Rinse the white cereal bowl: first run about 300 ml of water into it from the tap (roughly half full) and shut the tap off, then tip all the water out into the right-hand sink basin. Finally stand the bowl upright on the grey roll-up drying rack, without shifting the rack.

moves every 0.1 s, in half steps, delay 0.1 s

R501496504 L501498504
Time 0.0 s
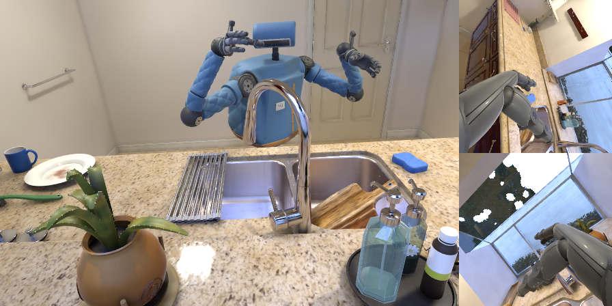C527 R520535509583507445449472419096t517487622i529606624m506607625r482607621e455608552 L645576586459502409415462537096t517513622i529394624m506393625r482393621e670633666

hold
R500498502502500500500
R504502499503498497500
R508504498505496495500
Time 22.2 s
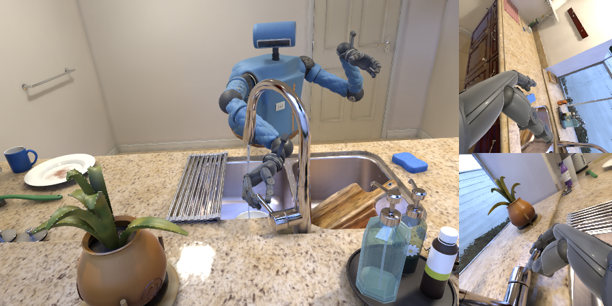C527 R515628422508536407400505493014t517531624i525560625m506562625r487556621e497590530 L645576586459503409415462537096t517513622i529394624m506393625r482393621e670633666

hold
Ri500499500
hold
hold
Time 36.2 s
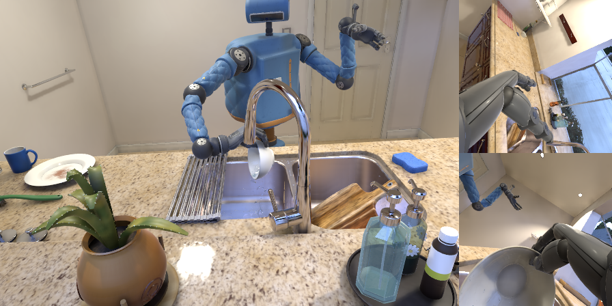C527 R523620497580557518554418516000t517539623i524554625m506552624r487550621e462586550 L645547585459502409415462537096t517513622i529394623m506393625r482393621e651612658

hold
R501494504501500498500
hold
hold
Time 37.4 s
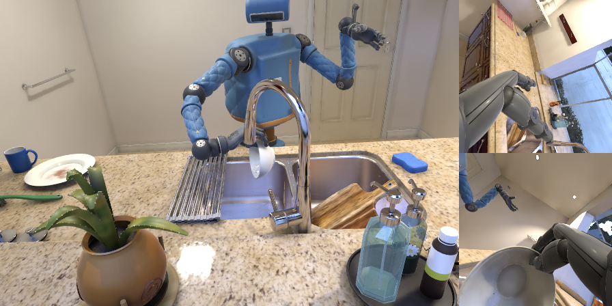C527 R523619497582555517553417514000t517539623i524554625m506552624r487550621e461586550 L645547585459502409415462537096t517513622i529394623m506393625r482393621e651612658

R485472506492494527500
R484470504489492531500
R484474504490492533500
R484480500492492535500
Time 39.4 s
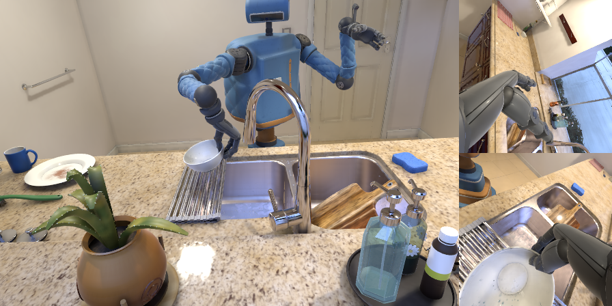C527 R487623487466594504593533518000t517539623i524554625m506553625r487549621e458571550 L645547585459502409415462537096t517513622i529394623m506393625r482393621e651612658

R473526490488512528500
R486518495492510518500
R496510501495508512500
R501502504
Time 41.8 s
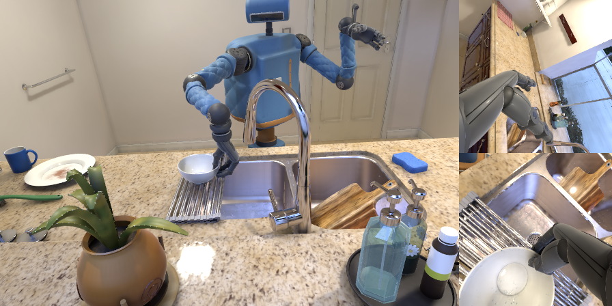C527 R482637484443582503582557508001t517537623i524555626m506553625r487550621e463576547 L645547586459502409415462537096t517513622i529394623m506393625r482393621e651612658

Rt500499500i500503500m500503500r500503500
Rt500492500i501510500m500509500r499511500
Rt500485500i501515500m500514500r499515500
Rt500479499i502516499m500514500r498518500
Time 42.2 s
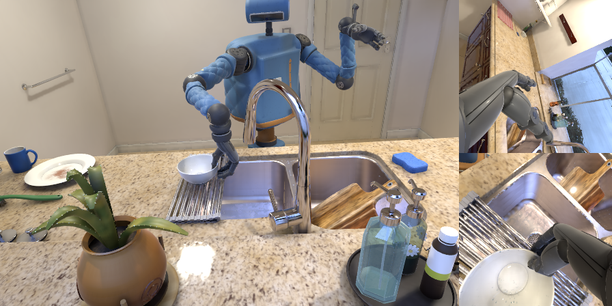C527 R482638484443582504582557508012t517532623i525561626m506560624r487557621e463576547 L645547585459502409415462537096t517513622i529394623m506393625r482393621e651612658

Rt500481500i502516499m500515500r498518500
Rt500486500i501514499m500516500r499512501
Rt500494501r499512500
hold
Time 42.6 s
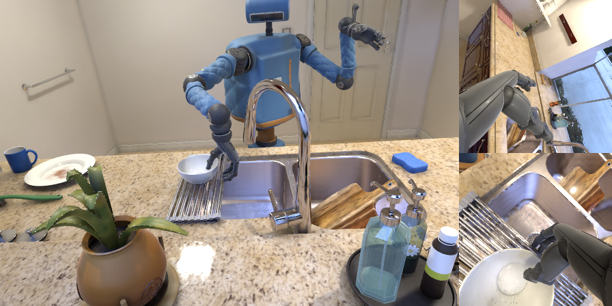C527 R482638484443582504582557508053t517511623i527581625m506579625r485577621e463576547 L645547585459502409415462537096t517513622i529394623m506393625r482393621e651612658

hold
hold
hold
hold
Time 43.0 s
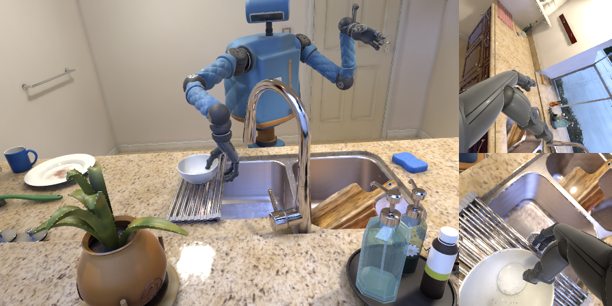C527 R482638484443582504582557508057t517510624i527584624m506583625r484583621e463576547 L645547585459502409415462537096t517513622i529394623m506393625r482393621e651612658

R501494504
hold
hold
R502492501
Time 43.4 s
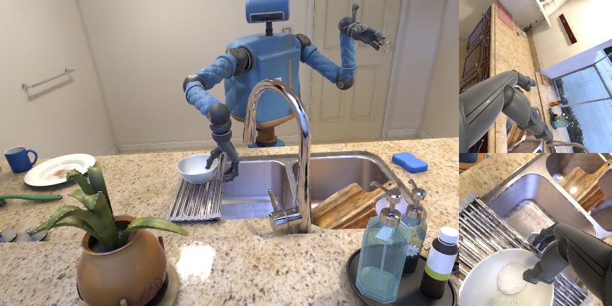C527 R482637484443582504582557508057t517510624i527584624m506583625r484584621e463576547 L645547586459502409415462537096t517513622i529394623m506393625r482393621e651612658

R505486503
R509474504
R515458503
R523446509498500500500
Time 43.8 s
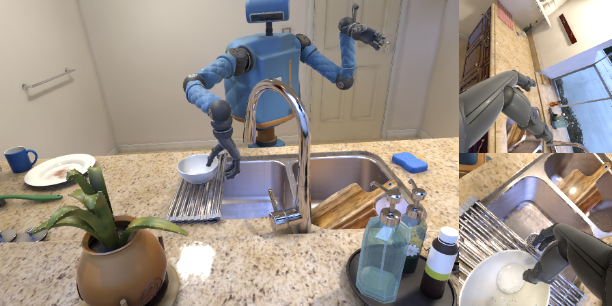C527 R484634484443582504582557508057t517510624i527584624m506583625r484584621e463575547 L645547585459502409415462537096t517513622i529394623m506393625r482393621e651612658

R528438524496500501500
R533436543492500502500
R535440566488500503500
R534448578488500501500
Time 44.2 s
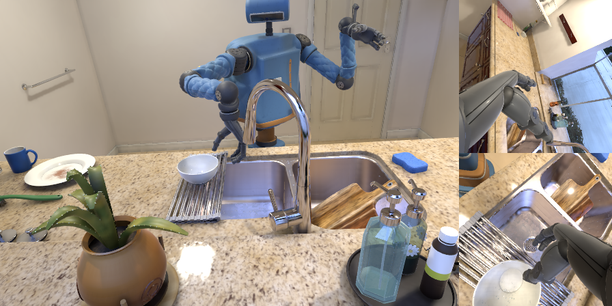C527 R490621490442581499581558505057t517510624i527584624m506583625r484584621e460572549 L645547585459502409415462537096t517513622i529394623m506393625r482393621e651612658

R533454576488500501500
R527462559492502500500
R518474539496502501500
R510486522498500500500
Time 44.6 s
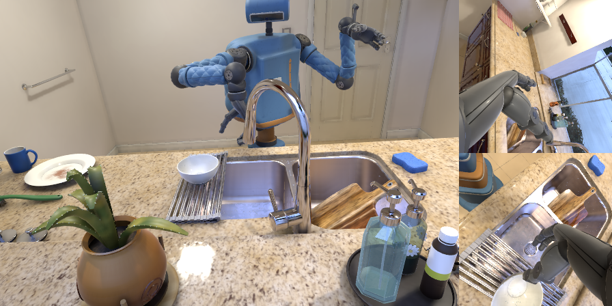C527 R497612504441581493581559500057t517510624i527584624m506583625r484584621e451567555 L645547586459502409415462537096t517513622i529394623m506393625r482393621e651612658

hold
R499496504
hold
hold
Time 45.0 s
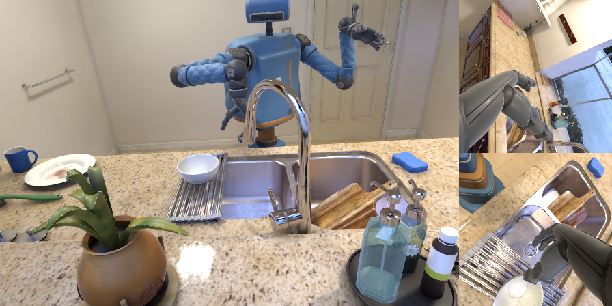C527 R497611505441580492581559500057t517510624i527584624m506583625r484584621e450567556 L645547585459502409415462537096t517513622i529394623m506393625r482393621e651612658

hold
hold
R500498502
hold
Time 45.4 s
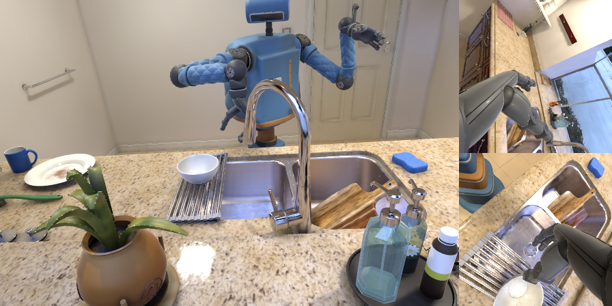C527 R497611505441580492581559500057t517510624i527584624m506583625r484584621e450567556 L645547585459502409415462537096t517513622i529394623m506393625r482393621e651612658

hold
hold
hold
hold
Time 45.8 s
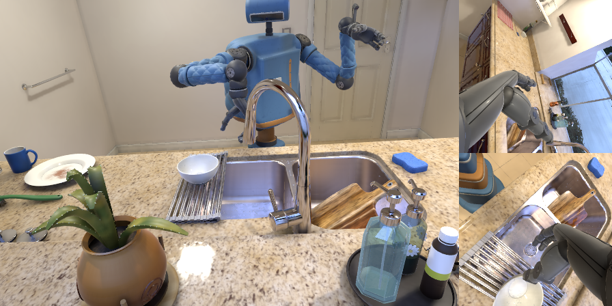C527 R497611505441580492581559500057t517510624i527584624m506583625r484584621e450567556 L645547586459502409415462537096t517513622i529394623m506393625r482393621e651612658

hold
hold
hold
hold
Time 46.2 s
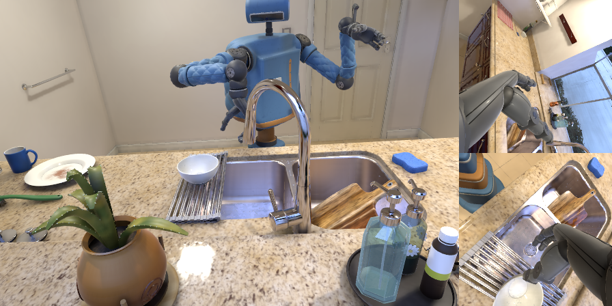C527 R497611505441580492581559500057t517510624i527584624m506583625r484584621e450567556 L645547586459502409415462537096t517513622i529394623m506393625r482393621e651612658

hold
hold
hold
hold
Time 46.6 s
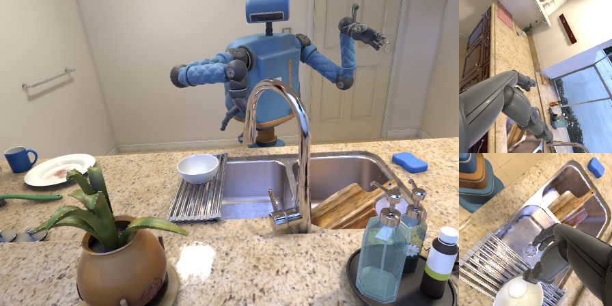C527 R497611505441580492581559500057t517510624i527584624m506583625r484584621e450567556 L645547586459502409415462537096t517513622i529394623m506393625r482393621e651612658

hold
hold
hold
hold
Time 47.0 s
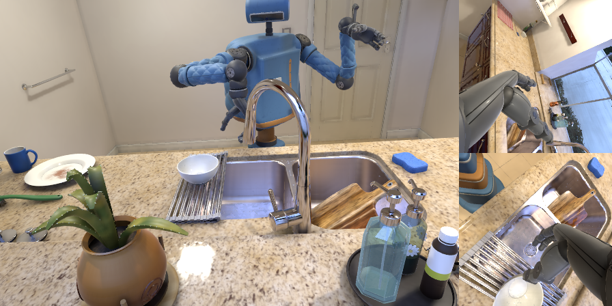C527 R497611505441580492581559500057t517510624i527584624m506583625r484584621e450567556 L645547586459502409415462537096t517513622i529394623m506393625r482393621e651612658

done
